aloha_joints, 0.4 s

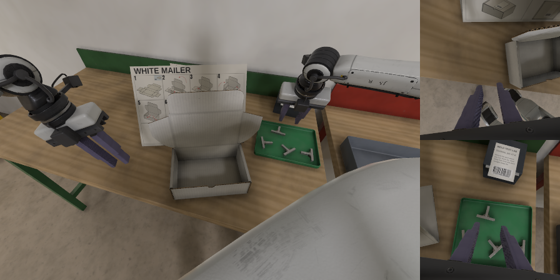R joints 97 89 -106 110 -114 76 -107, 417 -537 127, 23 -29 -93, -74 -67 3, 44. L joints 98 21 -103 76 -64 74 -155, 505 37 162, -13 -28 -95, -40 -86 31, 30. Torso joints 387. Base. Head -30 48. Camera 138 -39 554, 58 -33 -74, -50 -87 0
[1.710, 0.372, -1.803, 1.327, -1.113, 1.285, -2.708, 0.23, 1.698, 1.560, -1.843, 1.925, -1.992, 1.332, -1.873, 0.34, 0.387, 0.000, 0.000, 0.000, -0.523, 0.839]

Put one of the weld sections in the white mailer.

[1.712, 0.373, -1.805, 1.329, -1.111, 1.284, -2.708, 0.23, 1.735, 1.425, -2.025, 1.708, -2.086, 1.149, -1.748, 0.37, 0.387, 0.000, 0.000, 0.000, -0.521, 0.838]
